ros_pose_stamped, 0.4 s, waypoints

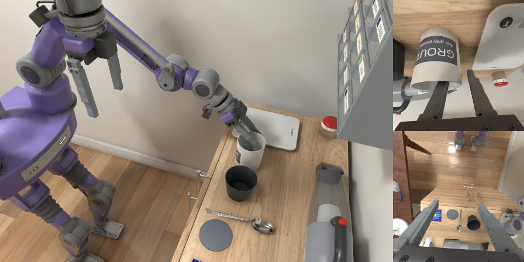R 407 -79 1178, 0 0 -100, 0 100 0, 80. L 693 206 881, 71 2 -71, -4 100 -2, 35. Camera 725 -440 1527, -24 67 -70, 94 34 0
right_pose: {position: {x: 0.4067, y: -0.0791, z: 1.1776}, orientation: {x: 0.000, y: 1.000, z: 0.000, w: 0.000}}
right_gripper: {position: 0.0800}
left_pose: {position: {x: 0.6928, y: 0.2065, z: 0.8812}, orientation: {x: -0.023, y: 0.924, z: 0.001, w: 0.383}}
left_gripper: {position: 0.0351}

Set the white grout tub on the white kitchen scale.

right_pose: {position: {x: 0.4063, y: -0.0791, z: 1.1777}, orientation: {x: 0.000, y: 1.000, z: 0.000, w: 0.000}}
left_pose: {position: {x: 0.6927, y: 0.2066, z: 0.8815}, orientation: {x: -0.023, y: 0.924, z: 0.001, w: 0.383}}
left_gripper: {position: 0.0271}
